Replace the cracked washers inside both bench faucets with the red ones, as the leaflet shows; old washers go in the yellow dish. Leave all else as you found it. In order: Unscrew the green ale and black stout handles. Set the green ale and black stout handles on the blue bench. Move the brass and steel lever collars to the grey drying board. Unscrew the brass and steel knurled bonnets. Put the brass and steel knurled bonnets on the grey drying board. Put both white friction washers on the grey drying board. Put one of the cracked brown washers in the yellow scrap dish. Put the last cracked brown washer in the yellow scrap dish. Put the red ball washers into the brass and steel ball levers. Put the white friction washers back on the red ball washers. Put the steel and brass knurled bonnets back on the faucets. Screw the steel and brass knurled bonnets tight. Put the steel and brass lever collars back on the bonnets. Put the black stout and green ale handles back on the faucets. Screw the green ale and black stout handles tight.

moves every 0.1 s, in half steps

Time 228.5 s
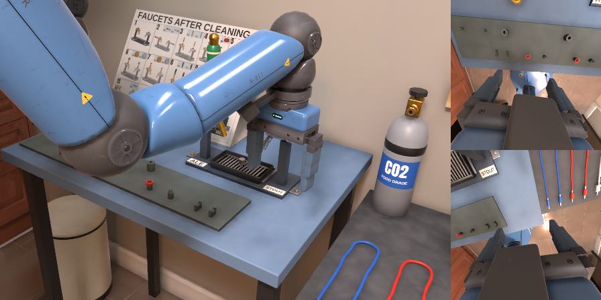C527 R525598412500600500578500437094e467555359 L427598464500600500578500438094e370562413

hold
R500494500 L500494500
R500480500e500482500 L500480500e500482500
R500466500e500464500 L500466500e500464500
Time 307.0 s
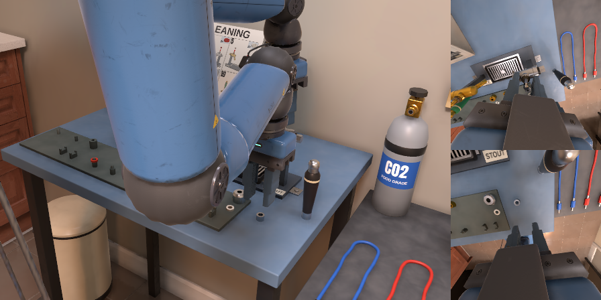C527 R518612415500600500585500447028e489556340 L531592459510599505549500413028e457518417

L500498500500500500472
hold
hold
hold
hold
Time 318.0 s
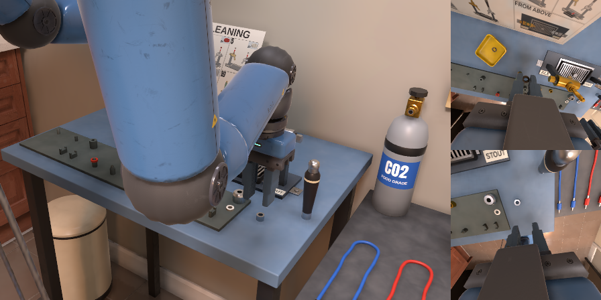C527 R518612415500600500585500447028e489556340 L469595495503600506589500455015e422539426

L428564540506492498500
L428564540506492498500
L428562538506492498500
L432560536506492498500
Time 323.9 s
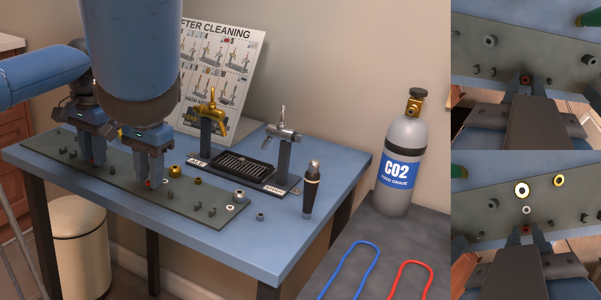C527 R465625446500600500585500447028e475544370 L431625467500600500584500446028e398556395

hold
hold
hold
hold
hold
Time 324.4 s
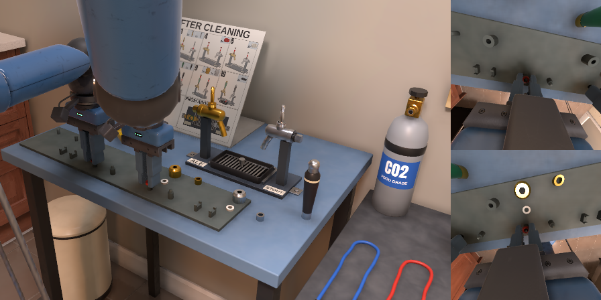C527 R465625446500600500585500447015e475544370 L431625468500600500584500446015e398556395

R502476500 L502476500
R508450502 L508452502
R530434504 L528434506
R556426508 L550426510
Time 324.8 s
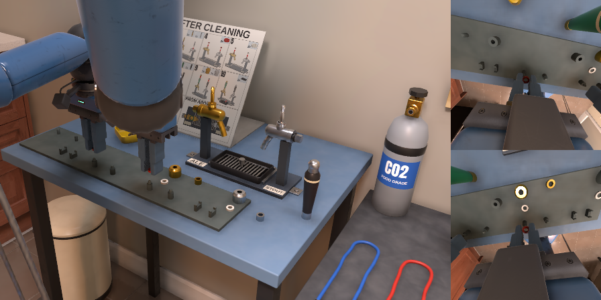C527 R468615447500600500585500447015e477546368 L434616468500600500584500446015e399556396

R574428514 L570428514
R582436516 L580434518
R586442518 L584440520
R590444520 L586444520
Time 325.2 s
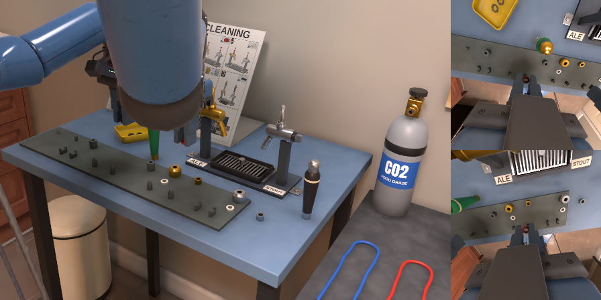C527 R485601450500600500585500447015e483545370 L451601472500600500584500446015e407553405

R590446518 L588446518
R590448516 L588448518
R592450516 L590448518
R594450518 L590448518
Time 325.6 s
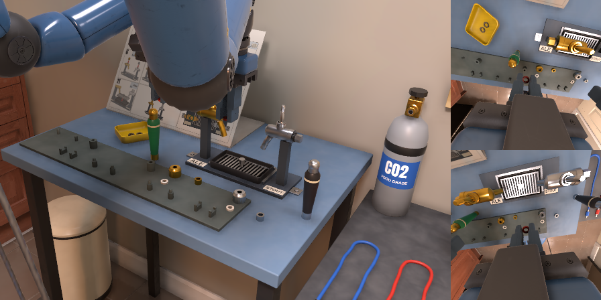C527 R506589454500600500585500447015e492540376 L470589476500600500584500446015e420546416

R592452518 L590452520
R590456518 L588456520
R574464514 L572464516
R556474510 L552474510
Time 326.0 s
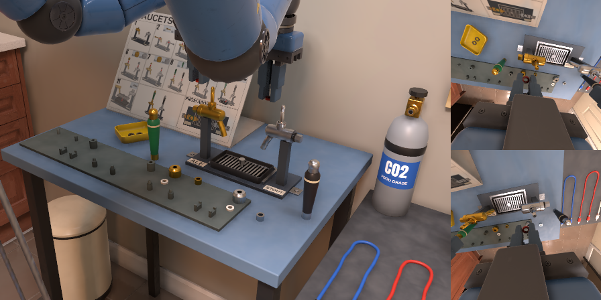C527 R525580457500600500585500447015e501533382 L489580480500600500584500446015e434535424

R536484506 L532484506
R520492504 L518490504
R510496502 L510498502
R504500500 L506500502
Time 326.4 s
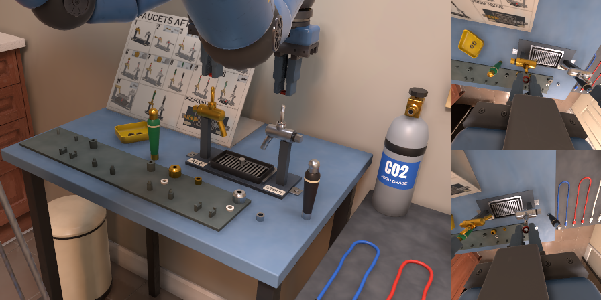C527 R531577458500600500585500447015e504531384 L495577481500600500584500446015e438531426

R502502500
hold
hold
hold
hold
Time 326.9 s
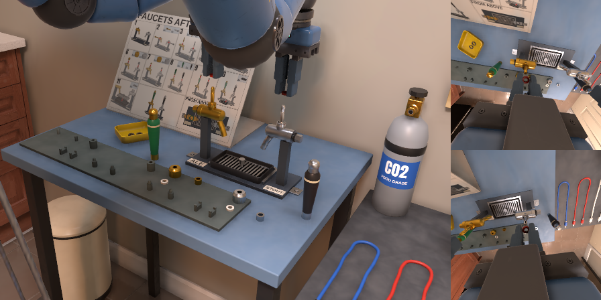C527 R531578458500600500585500447015e504531384 L495578481500600500584500446015e438530426

R498516500 L498516500
R498532500 L500532500
R498532500 L500534500
R500526500 L500528500
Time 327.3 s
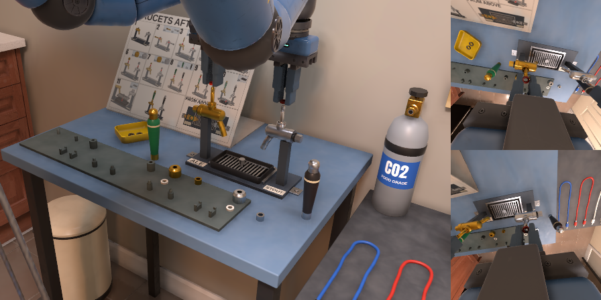C527 R531583459500600500585500447015e504531384 L495583481500600500584500446015e438531426

R500532498 L500532500
R500538500 L500538500
R500536500 L500534498
R500526500 L500526498
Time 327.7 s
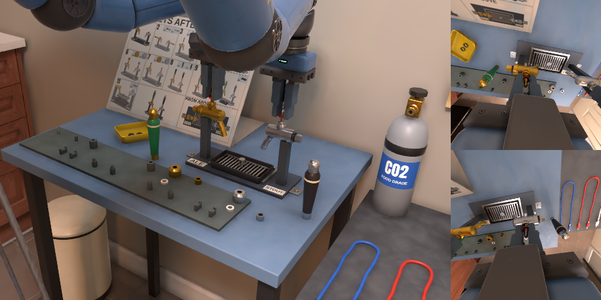C527 R531591459500600500585500447015e504531383 L495591481500600500584500446015e437531425

R500514498 L500514500
hold
hold
R500500500500500500513 L498500498500500500513
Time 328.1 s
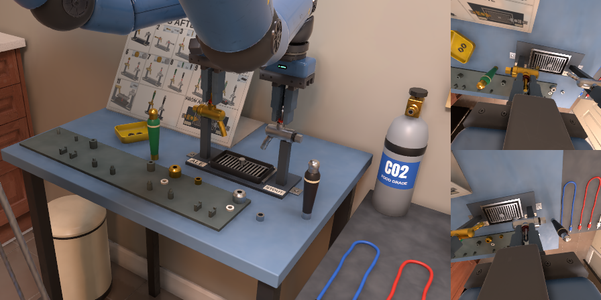C527 R531592458500600500585500447015e504531383 L495593481500600500584500446015e438531425

hold
L500500500
hold
hold
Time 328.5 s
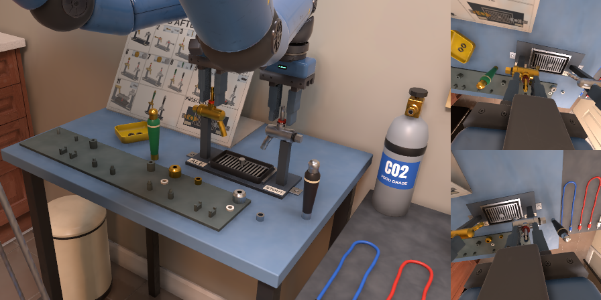C527 R531593458500600500585500447028e504531383 L495593481500600500584500446028e437531425

hold
hold
hold
R498478500 L500478500
R500460500 L500460500
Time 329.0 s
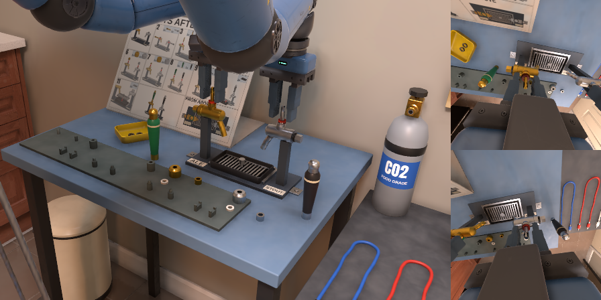C527 R531589459500600500585500447028e504531383 L495589481500600500584500446028e437531425

R500456498 L500454500
R498462496 L498462496
R488488486 L490488486
R476520474500498500500 L478520474
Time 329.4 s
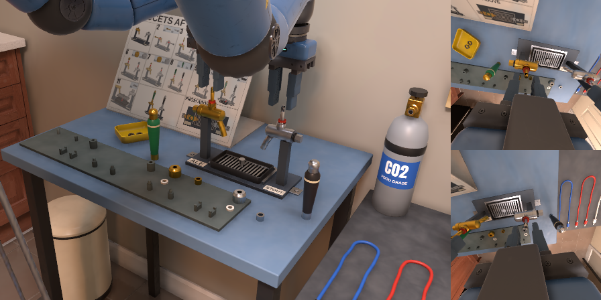C527 R529585457500600500585500447028e503533382 L493585479500600500584500446028e437532424

R464546462500492500500 L468546460
R458562454500488500500 L460562452
R454570448500488500500 L456570448
R454572448500488500500 L458572448
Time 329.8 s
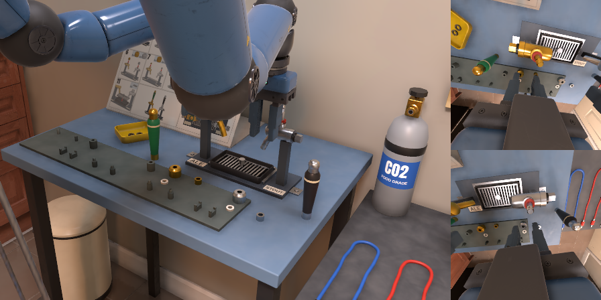C527 R520599446500600500589500454028e497542371 L485599469500600500584500446028e428543415

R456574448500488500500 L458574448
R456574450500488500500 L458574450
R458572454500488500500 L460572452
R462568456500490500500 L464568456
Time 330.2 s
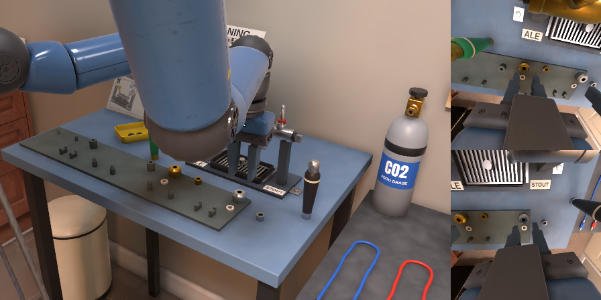C527 R510615436500600500593500463028e492550360 L476615458500600500584500446028e418550405

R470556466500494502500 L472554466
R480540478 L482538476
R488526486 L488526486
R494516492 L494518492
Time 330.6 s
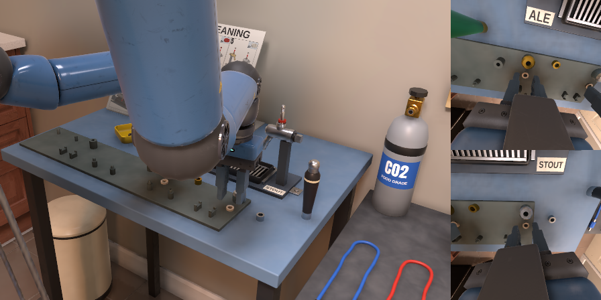C527 R506623431500600500593500464028e489552354 L472623453500600500584500446028e413553400

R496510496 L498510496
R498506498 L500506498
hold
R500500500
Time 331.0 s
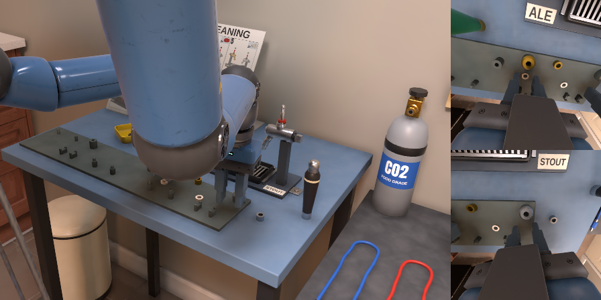C527 R506624431500600500593500464028e489552354 L472624453500600500584500446028e413553400

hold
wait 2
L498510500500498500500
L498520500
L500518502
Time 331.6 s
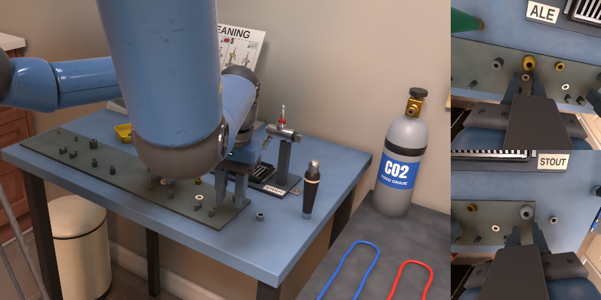C527 R506624431500600500593500464028e489552354 L471627453500600500585500447028e413553400

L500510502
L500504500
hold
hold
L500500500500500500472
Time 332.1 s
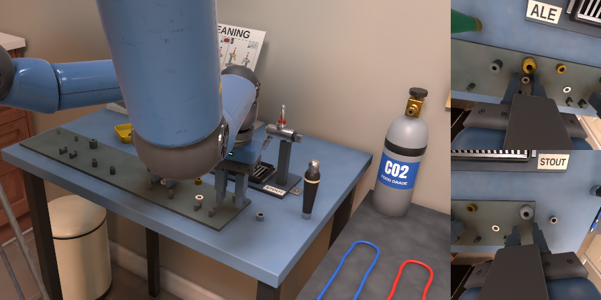C527 R506624431500600500593500464028e489552354 L471628453500600500585500447028e413553401

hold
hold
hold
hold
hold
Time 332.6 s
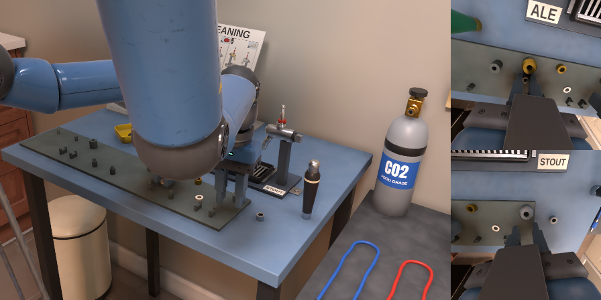C527 R506624431500600500593500464028e489552354 L471628453500600500585500447015e413553401

hold
hold
R496488500500502500500 L500480500
R492476504500504500500 L502458502
R482476508500506500500 L512440514
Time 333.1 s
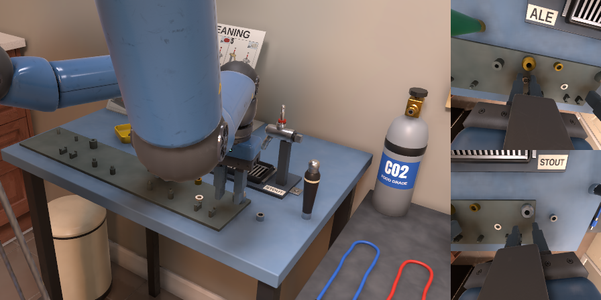C527 R505622431500600500593500463028e489552354 L472624454500600500585500447015e413553400

R472480514500510500500 L522428528
R460488520500512500500 L532422538
R454496526500514500500 L536422542
R456504524500514500500 L538422546
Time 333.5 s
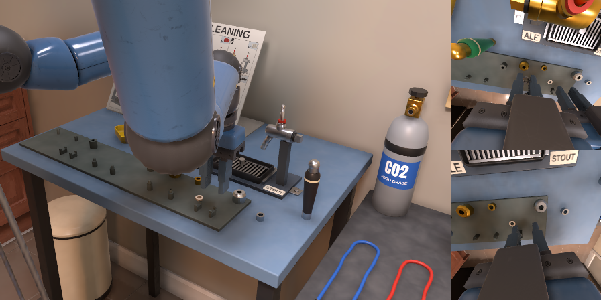C527 R497619435500600500589500455028e487551357 L478607461500600500585500447015e419549407

R466510518500512500500 L538424548
R476512510500508500500 L538424548
R484512506500506500500 L538428546
R492514502 L538430544
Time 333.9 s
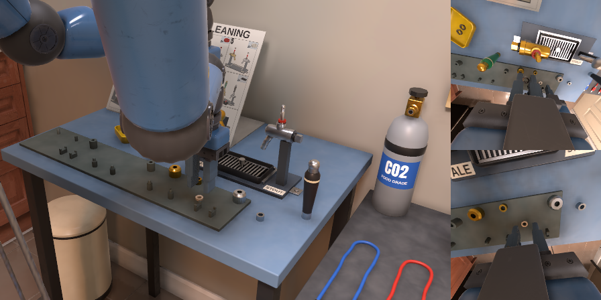C527 R491622438500600500586500448028e485550360 L487590472500600500585500447015e429541417

R498512500500502500500 L536434542
R498508502 L530450534
R498506502 L520466524
L512480516
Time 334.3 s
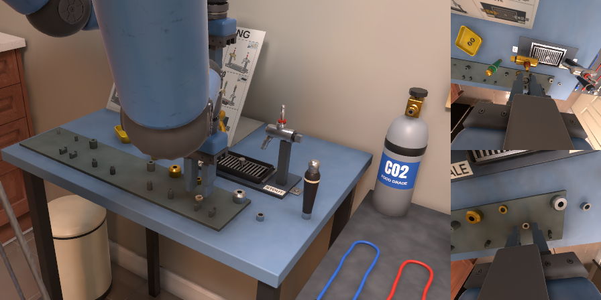C527 R491624439500600500585500447028e485550361 L493579479500600500585500447015e437532424

R500500500500502500500 L508488510
R500500498 L506494506
hold
hold
